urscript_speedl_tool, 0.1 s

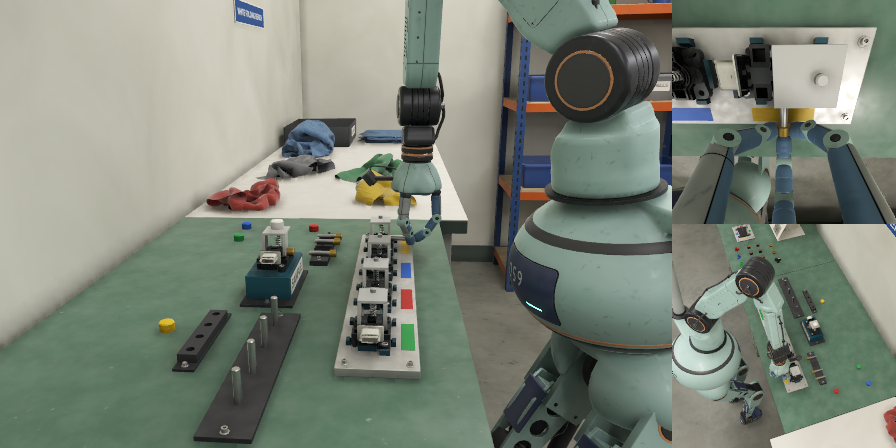R 149 331 1082, -1 100 -1, 59 1 81, 7, tips 0 -15 146, 12 7 146, -4 2 143. Base. Camera 364, 0 27 96, 100 2 0

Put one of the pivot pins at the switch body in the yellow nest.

speedl(in_tool([0.006, -0.003, -0.005, 0.00, 0.00, 0.00]), a=5)
rq_move(254)
set_thumb([0.000, 0.000, 0.000])
set_index([0.000, 0.000, 0.000])
set_middle([0.000, 0.000, 0.000])
set_base([0.000, 0.000, 0.00])
